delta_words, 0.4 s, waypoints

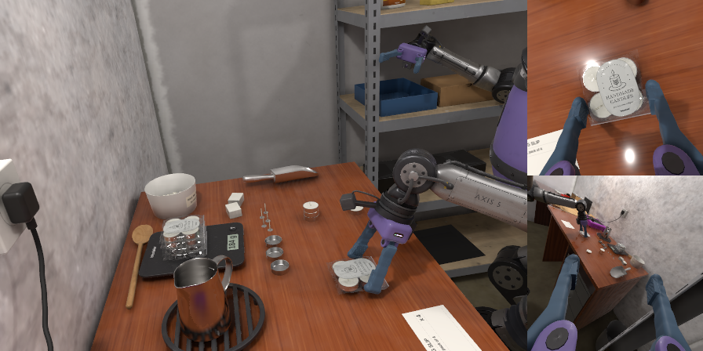R 397 285 1354, -60 7 -80, -78 -26 56, 100. L 139 513 650, -42 91 -4, -11 0 99, 87. Camera 541, -4 42 91, 99 10 0

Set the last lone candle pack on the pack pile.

R right 0 L left 13 up 40 away 5 tipaway 0 close 17
